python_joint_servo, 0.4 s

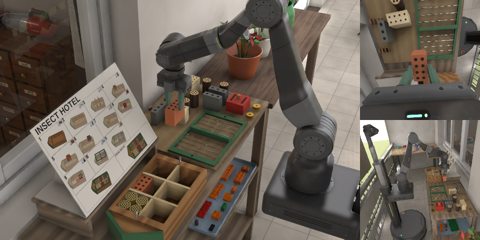R joints -5 32 85 0 63 -82, 549 -24 1030, 0 0 -100, -100 5 0, 37. Torso joints 492. Base. Camera -94 1282 1995, 35 -74 -58, -90 -43 0
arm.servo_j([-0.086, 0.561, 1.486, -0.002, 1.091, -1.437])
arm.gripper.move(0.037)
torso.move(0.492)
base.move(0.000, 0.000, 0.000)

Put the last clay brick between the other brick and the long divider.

arm.servo_j([-0.298, 0.518, 1.551, -0.002, 1.071, -1.233])
arm.gripper.move(0.027)
